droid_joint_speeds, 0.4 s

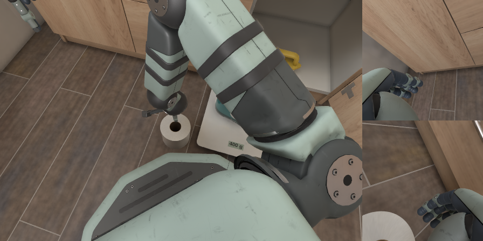R joints 120 -10 18 123 36 18 52, 404 -169 129, -17 1 -99, 85 -50 -15, 50, tips 13 8 105, 17 71 105, 3 71 105, -10 71 102. L joints 156 11 46 91 43 -33 -3, 524 52 523, -8 -16 -98, -100 3 7, 81, tips 13 10 103, 18 -89 104, 3 -89 105, -11 -90 102. Torso joints 53. Camera 106 -29 764, 37 -20 -91, -47 -88 0

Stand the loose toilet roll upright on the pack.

[-0.21, 0.04, 0.06, -0.11, 0.14, 0.08, 0.01, 0.38, 0.000, 0.000, 0.000, 0.000, 0.000, 0.000, 0.000, 0.000, 0.000, 0.000, 0.000, 0.000, 0.00, 0.00, 0.00, 0.00, 0.00, 0.00, 0.00, 0.00, 0.000, 0.000, 0.000, 0.000, 0.000, 0.000, 0.000, 0.000, 0.000, 0.000, 0.000, 0.000, -0.002]
